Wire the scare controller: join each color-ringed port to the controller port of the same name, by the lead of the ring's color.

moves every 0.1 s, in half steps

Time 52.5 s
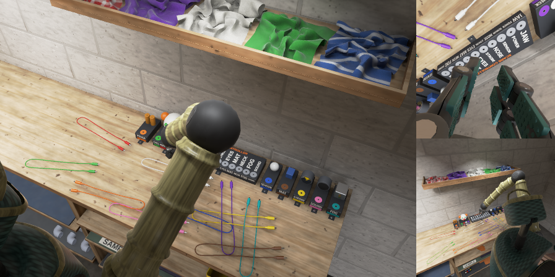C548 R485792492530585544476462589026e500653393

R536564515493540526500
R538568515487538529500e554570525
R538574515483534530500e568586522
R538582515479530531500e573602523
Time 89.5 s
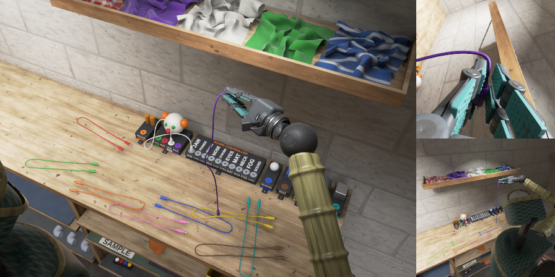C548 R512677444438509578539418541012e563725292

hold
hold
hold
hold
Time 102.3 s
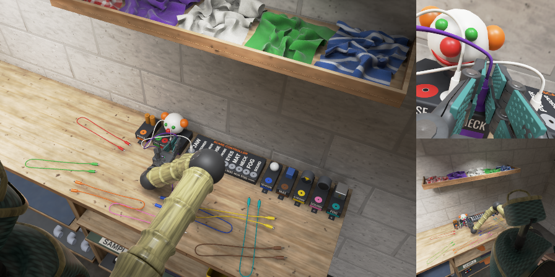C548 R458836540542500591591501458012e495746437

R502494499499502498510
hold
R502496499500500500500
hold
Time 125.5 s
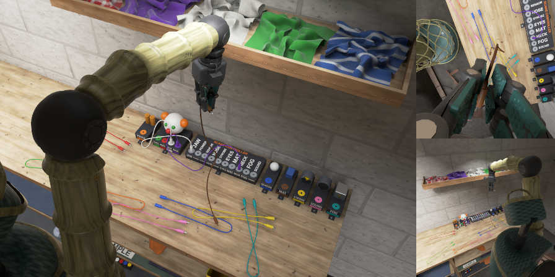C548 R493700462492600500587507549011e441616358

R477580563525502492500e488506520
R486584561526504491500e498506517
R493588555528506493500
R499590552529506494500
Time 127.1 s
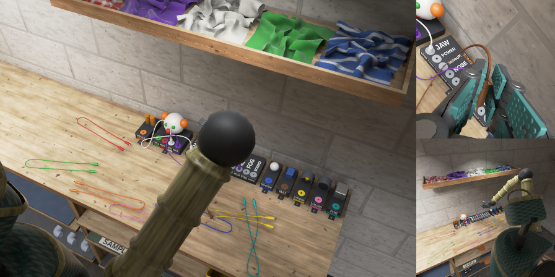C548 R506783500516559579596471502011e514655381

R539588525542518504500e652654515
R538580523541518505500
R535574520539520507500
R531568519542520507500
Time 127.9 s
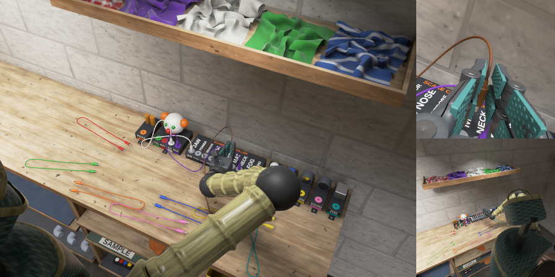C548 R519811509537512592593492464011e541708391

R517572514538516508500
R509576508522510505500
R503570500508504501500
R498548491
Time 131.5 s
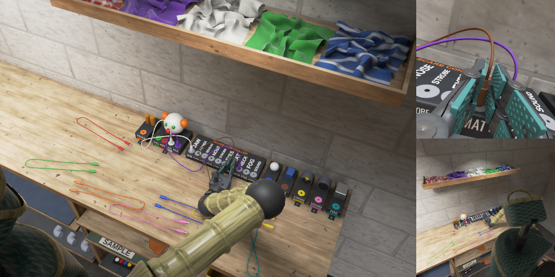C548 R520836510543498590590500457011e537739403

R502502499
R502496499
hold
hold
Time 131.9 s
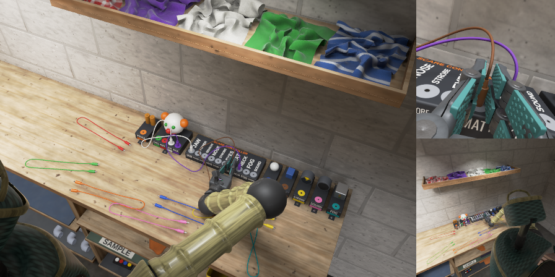C548 R520836510542500591591501458011e538737402

R499496498500502500511
hold
hold
hold
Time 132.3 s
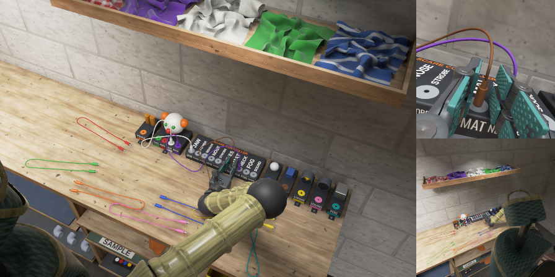C548 R520836509543500590590501457023e538737402

R498498494
R493498485
R486494470497498497500
R479488455491494492500
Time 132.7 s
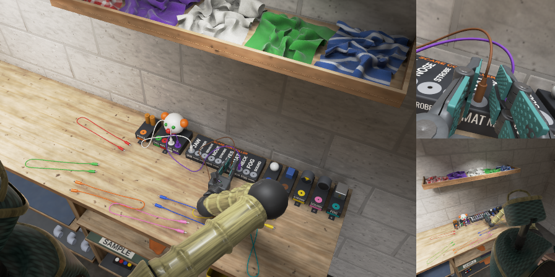C548 R519835506543501590590499457023e539736401

R477482454483488486500
R483478467474482478500e501426489
R488476479466480474500
R492478484461478472500
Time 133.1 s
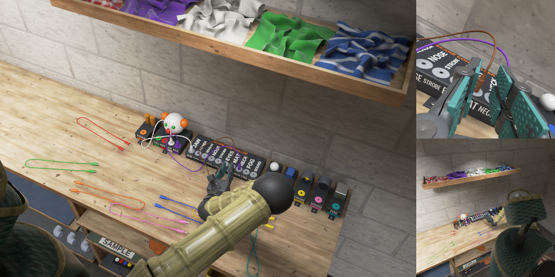C548 R515831498533512594593479470023e540721398

R495480481463476474500
R496478480464474475500
R499480480464472475500
R501482479462472477500e465402492
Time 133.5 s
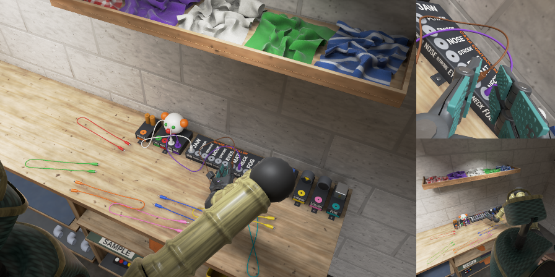C548 R514827494518533593590456498023e536701394

R501482479464472478500e459406495
R502484477465470477500e459416495
R505486478465468477500
R509486480468468477500
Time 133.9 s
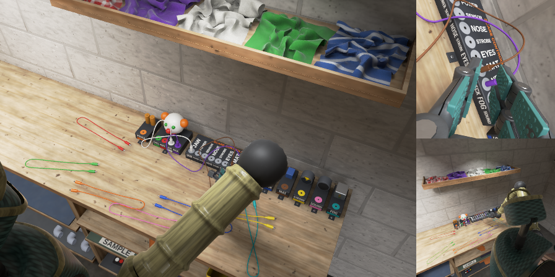C548 R515823489505554584577444531023e528683393

R509488480469468479500
R511490478471466477500
R512492477472464476500
R513494479474464475500
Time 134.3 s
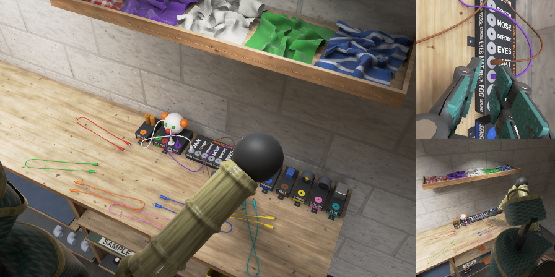C548 R518821484496570571555442560023e525673388

R516496479476464474500
R516496482477462475500
R516498482478460477500
R520500483479460478500
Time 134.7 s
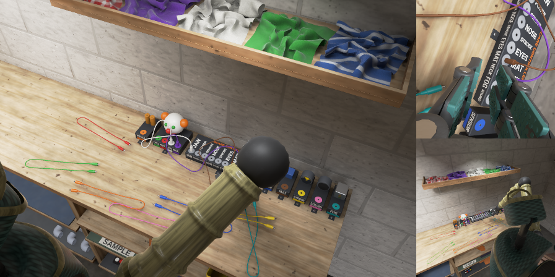C548 R521821479492583556523447582023e528672382

R520504483482460478500
R520504486482458478500e564552445
R518504488482458481500e564558445
R520504489483456483500e551556458
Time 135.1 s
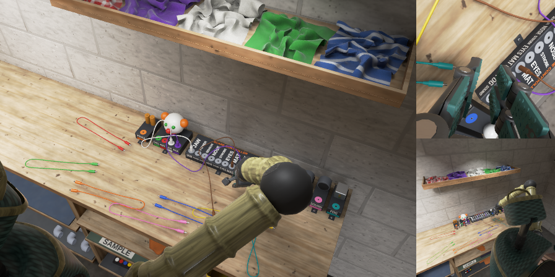C548 R526821476490591541487458590023e541681370

R517508489483456486500e538552477
R515508493483456486500e527544488
R512508495486454486500e519538498
R512510495487452487500
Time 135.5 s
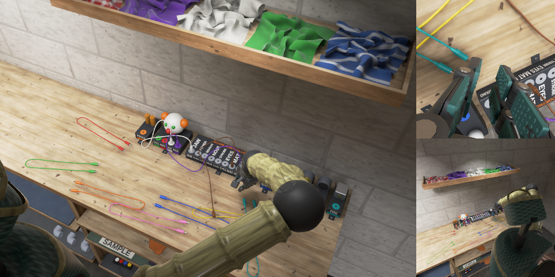C548 R529823474489596526453472584023e547691367

R512510495485452489500
R512510498487454490500
R511510501488452492500e504528517
R510512500490452490500e501524520
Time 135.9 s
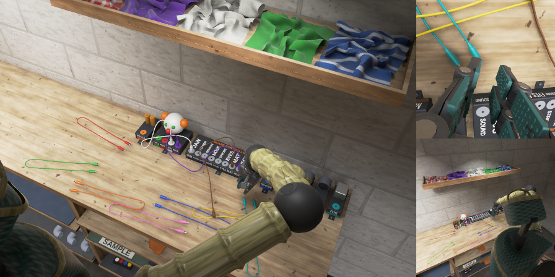C548 R532826474489599512424484562023e549697370

R510510502491452489500e496518524
R508510504492452491500e495516525
R508512506492452491500e495516522
R506512508495450491500
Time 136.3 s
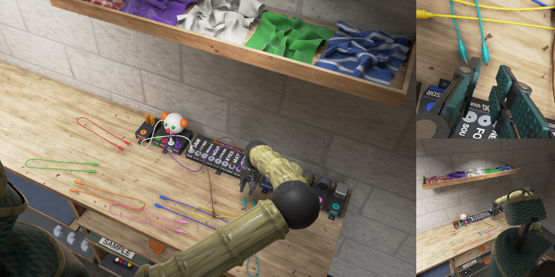C548 R535828475494600503405493531023e548701375

R506510508495454491500
R504510505496460493500
R502506506499468493500
R503504503501480494500
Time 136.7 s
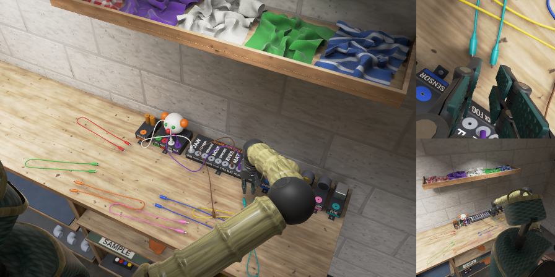C548 R536831476499600500400499500023e546703379

R501502502500490497500
R500500500500496500500
hold
hold
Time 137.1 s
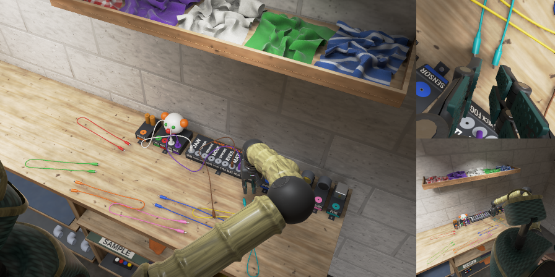C548 R536831476500600500400500495023e546703379

hold
R495508494e505508496
R492520484
R486538470500498500500
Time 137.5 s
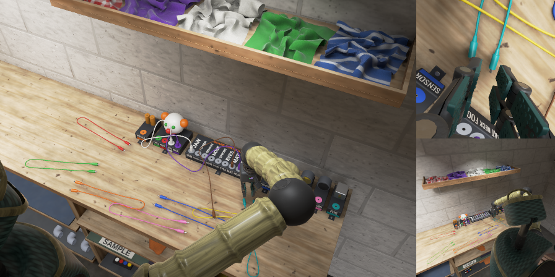C548 R535836473500600500400500495023e547704378

R483552460502496499500
R485562463e507522499
R490562475500498500500e505530509
R494550487e500522513
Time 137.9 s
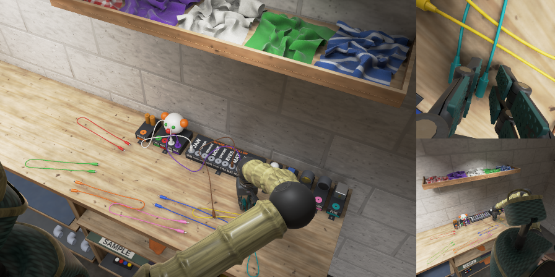C548 R532848467500600500400500493023e548708379

R497532497e499516511
R497514500e499510506
Re500504503
R499504498500500500478
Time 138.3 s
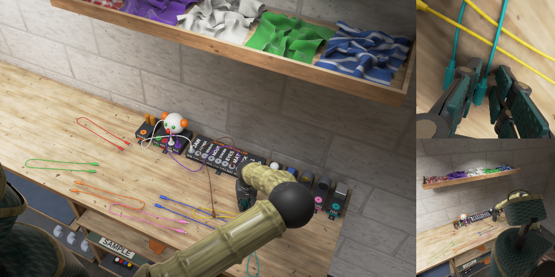C548 R532850467500600500400500493022e548710380

hold
hold
hold
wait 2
R503492500
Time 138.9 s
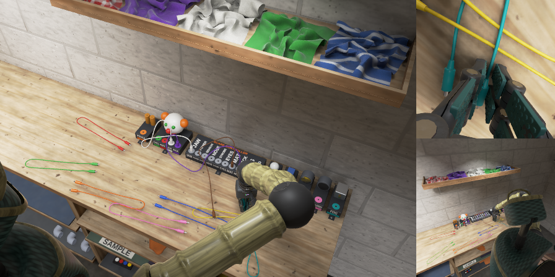C548 R532850467500600500400500493012e548710380

R502476499
R499450498503502503500
R499426496506506508500e519476445
R499408493510510515500e532482414
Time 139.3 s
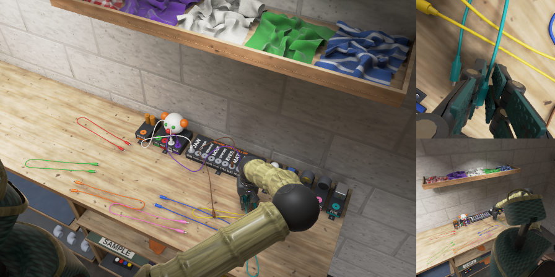C548 R532840466497600503400497495012e550706373

R501398489516512523500
R503394487519514526500
R503394487517514527500e535508385
R500394487519514529500e532520388
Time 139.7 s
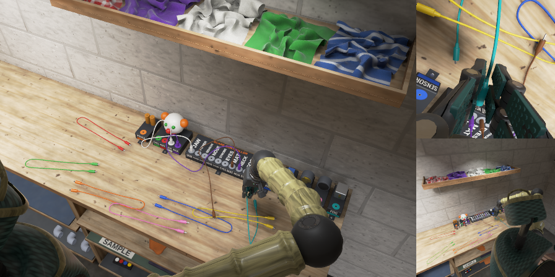C548 R533818464481597516402480504012e558704350

R500394487520514530500e527528392
R501392486520512530500e523534396
R503394485520512530500
R503394485518512532500
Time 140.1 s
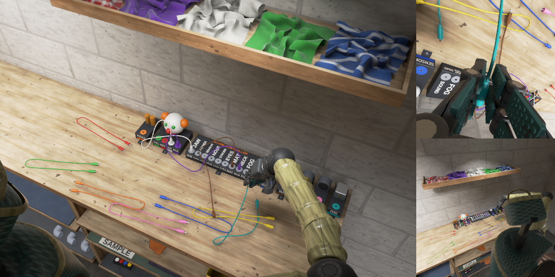C548 R534794461463587533410458509012e563710326

R500394484520512533500
R502394483521512535500
R503392482519510536500
R505392481519510536500
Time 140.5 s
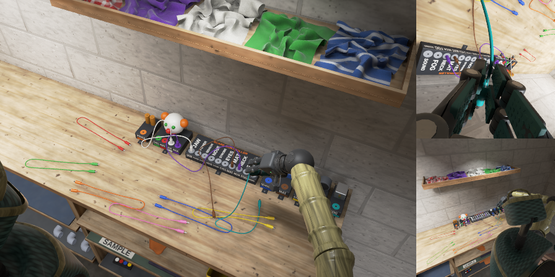C548 R535771457447569549424436509012e564719309

R503394482521510537500
R502392480522508539500
R505392478522506539500
R505392478520506540500
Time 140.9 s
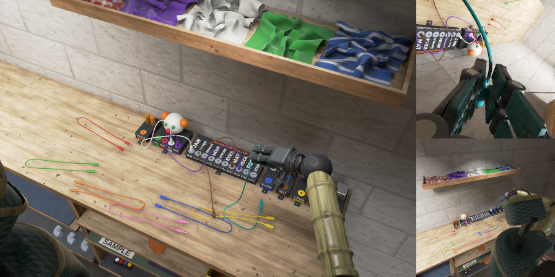C548 R536747452435544561445416502012e564728297

R505394478520506543500
R505392475521504545500
R508392472521502545500
R507392471521500545500
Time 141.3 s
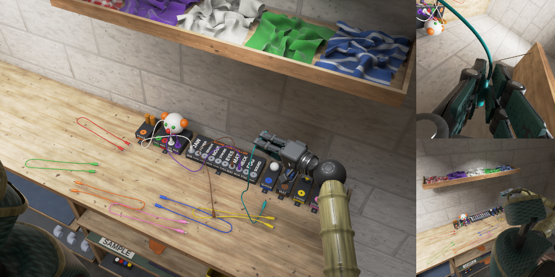C548 R538724447428512568474404490012e563736290

R507394471521500547500
R509396470521498550500
R509398467521494550500
R509402464518492550500
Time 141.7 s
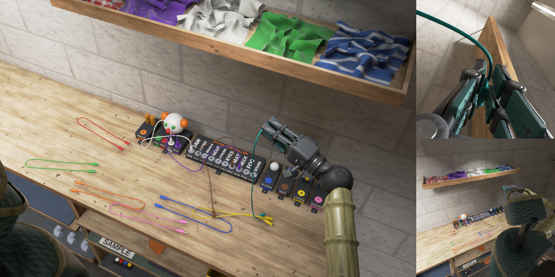C548 R540701439428476566510403476012e562741286

R509408464516492551500
R509414464514490551500
R509420464512488549500
R507432468509488545500
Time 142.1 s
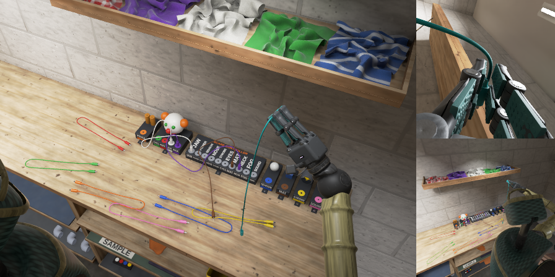C548 R544681430440442556550419469012e561745283

R506448472506488539500
R503464482504490527500
R500478490503494516500
R497490497501498507500
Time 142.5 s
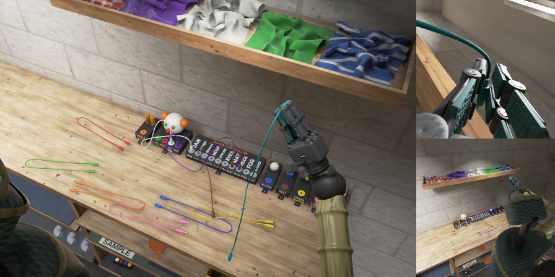C548 R545674426448431551565429471012e561746282

hold
hold
hold
hold
